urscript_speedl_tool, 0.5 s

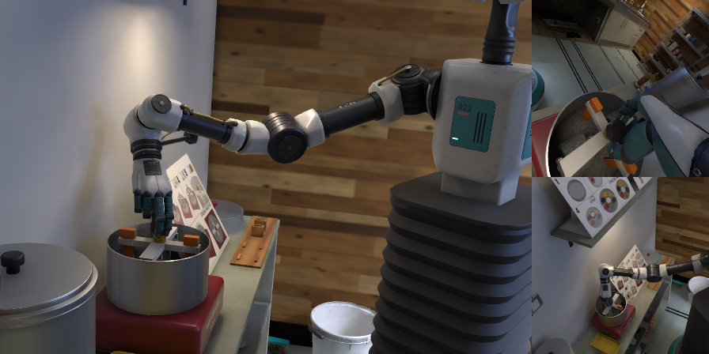R -191 441 1147, 0 100 0, 38 0 -92, 46, tips 15 16 124, 24 77 125, 6 77 125, -10 41 66, -21 40 60. Base. Camera 692, 2 27 96, 100 -8 0

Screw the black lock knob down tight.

speedl(in_tool([0.000, 0.001, 0.000, 0.00, 0.01, 0.08]), a=5)
rq_move(167)
set_thumb([0.000, 0.010, 0.001])
set_index([-0.001, -0.009, 0.000])
set_middle([0.000, -0.021, 0.001])
set_ring([0.000, 0.000, 0.004])
set_little([0.001, -0.003, 0.001])
set_base([0.000, 0.000, 0.000])
